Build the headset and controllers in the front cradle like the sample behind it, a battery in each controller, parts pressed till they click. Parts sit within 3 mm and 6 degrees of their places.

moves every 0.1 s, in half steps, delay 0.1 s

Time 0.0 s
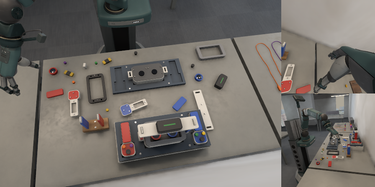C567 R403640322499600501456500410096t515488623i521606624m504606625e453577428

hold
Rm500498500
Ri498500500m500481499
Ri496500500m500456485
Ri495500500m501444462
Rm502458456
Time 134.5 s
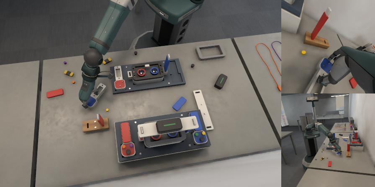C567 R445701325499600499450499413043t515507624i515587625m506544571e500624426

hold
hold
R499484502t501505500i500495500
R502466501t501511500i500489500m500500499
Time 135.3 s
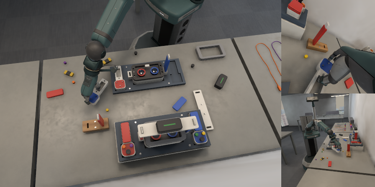C567 R457686329498600499455499411041t515508624i515585625m506544568e505610431

R601430533502486501500m500500497
R607430535502484501500m500500497
R609434536502484501500
R611438535502484501500m500501498
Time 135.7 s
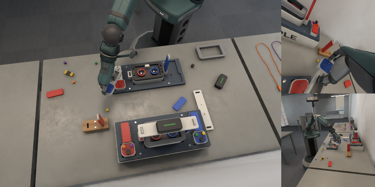C567 R475674335497600499464498407041t515508624i515585625m506544565e517592441

R615440536502482501500
R615442536502482501500
R617446535502480501500
R619450536502478501500
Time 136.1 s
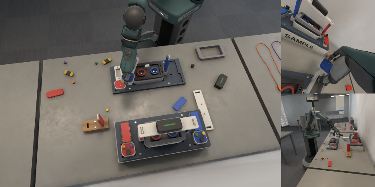C567 R499662343496600499476498403042t515508624i515585625m506545563e527581453

R621456537502478501500
R623460537502478501500
R625468538502476501500
R627478539502474501500
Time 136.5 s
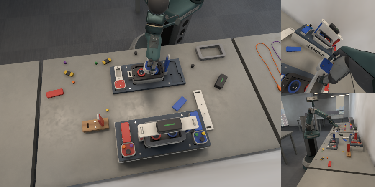C567 R526653352495600499495498400042t515508624i515585625m506545563e536574464

R629494540502474501500
R627512539502472501500
R614546533502474501500
R595578528500480500500
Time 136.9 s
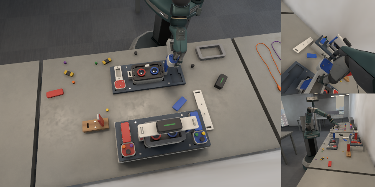C567 R547657359493600498512499401042t515508624i515585625m506545563e541572470

R562606517500488500500
R534618507500494500500
R514616502
R506604500
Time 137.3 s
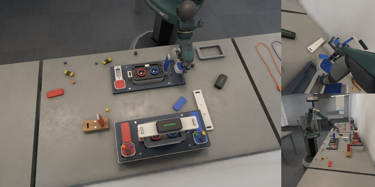C567 R556680361494600498518499402042t515508624i515585625m506545563e543575461

R502582501500500500500
R501560503
R500530500
R500510500
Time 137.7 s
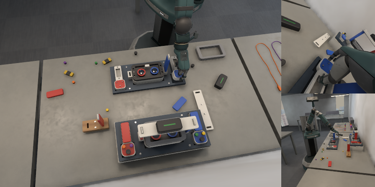C567 R556694361494600498518499402042t515508624i515585625m506545563e544579453

hold
hold
R500504500496498500500
R500508500493498501500
R500510500
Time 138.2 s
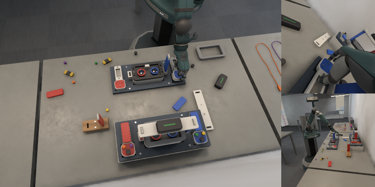C567 R556694361494600496519497402042t515508624i515585625m506545563e544580452

R500508500
R500506500
hold
R502500501
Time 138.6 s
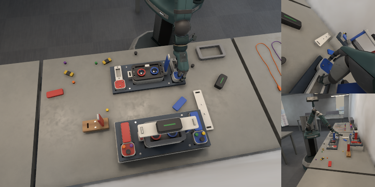C567 R556696361493600495519496402042t515508624i515585625m506545563e544580451

R504500502498500499500
R503502503
R502502505500500500500
R500504504502500501500
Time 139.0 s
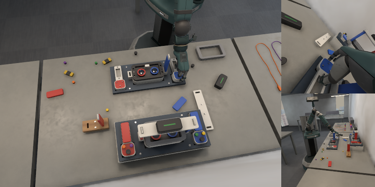C567 R557697362494600494519495402042t515508624i515585625m506545563e545580452

R499504502
R496506498504500500500
R494508498506502500500
R493508497
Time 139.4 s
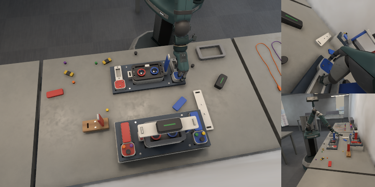C567 R556698362493600496519497402042t515508624i514585625m506545563e544581450

R494506498504500502500
R496506498
R498508499
hold
